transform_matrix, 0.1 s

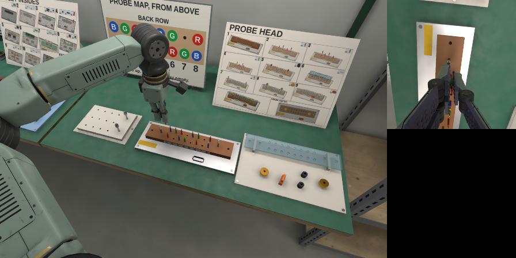R 700 117 111, 0 1 -100, 100 9 0, 4. Base. Camera 280 -122 621, 60 20 -77, 30 -95 -1
matrix: -0.089 0.996 0.002 0.700 0.996 0.089 0.005 0.117 0.005 0.003 -1.000 0.111; gripper: 0.004
base: 0.000 0.000 0.000

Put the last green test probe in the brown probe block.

matrix: -0.089 0.996 0.000 0.692 0.996 0.089 -0.002 0.062 -0.002 0.000 -1.000 0.111; gripper: 0.000
